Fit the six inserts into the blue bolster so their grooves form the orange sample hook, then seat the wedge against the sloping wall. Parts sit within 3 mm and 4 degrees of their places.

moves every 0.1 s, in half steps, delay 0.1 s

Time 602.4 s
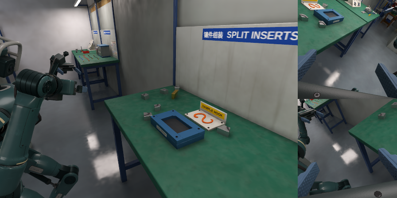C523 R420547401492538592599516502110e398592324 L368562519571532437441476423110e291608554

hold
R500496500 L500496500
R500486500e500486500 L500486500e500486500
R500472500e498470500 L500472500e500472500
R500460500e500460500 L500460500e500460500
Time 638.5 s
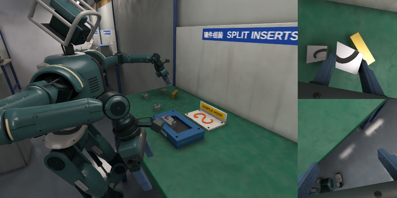C523 R496591339534594498494500400108e408538311 L528599552542589517537500407043e437552576

L443500408500486498500
L446512412498486500500
L449528416498486500500
L458552432500486500500
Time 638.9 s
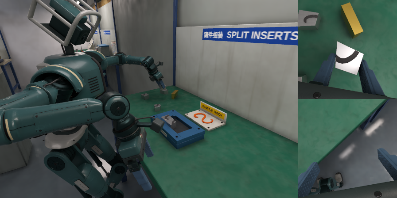C523 R496591339534594498494500400108e408538311 L516600533540589521546500411043e439552575

L469570453500488500500
L480568469500492500500
L489552482500494500500e515514491
L492538489
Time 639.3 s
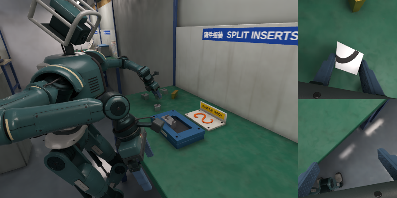C523 R496591339534594498494500400108e408538311 L508615521538589525555500416043e446559571

L495526495
L498524498
L500522500
L498512498
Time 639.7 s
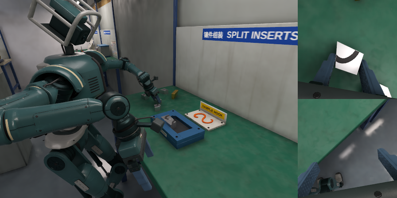C523 R496591339534594498494500400108e408538311 L507622520537589525556500417043e447561570

L498502498
hold
hold
L500504500498500500515
L500504500498498500514
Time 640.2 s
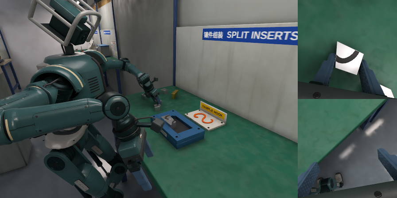C523 R496591339534594498494500400108e408538311 L507622520538589525556500417043e447562570

hold
L500500500500500500500
L500484502
L501454504
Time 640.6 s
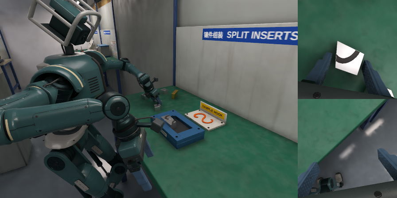C523 R496591339534594498494500400108e408538311 L507623520537589525556500417057e447562570

L503448504498510500500
L502472502496528503500
L502492500497546507503
L502498498498560511500
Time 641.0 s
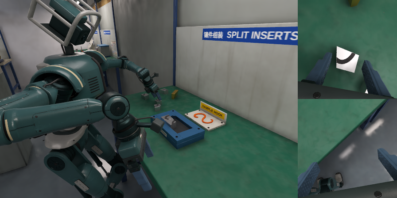C523 R496591339534594498494500400108e408538311 L508615521539590518543499410057e442557573

L500496500502568512500
L500496502508570511500
L501496504512570510503
L501498504512570508500
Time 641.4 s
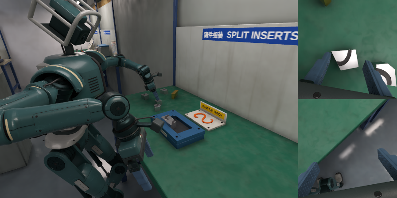C523 R496591339534594498494500400108e408538311 L508614521537593503500503400060e437555576

L501498506509572505500
L499498506505576503500
L499498504499576504504
L498498502493578505500
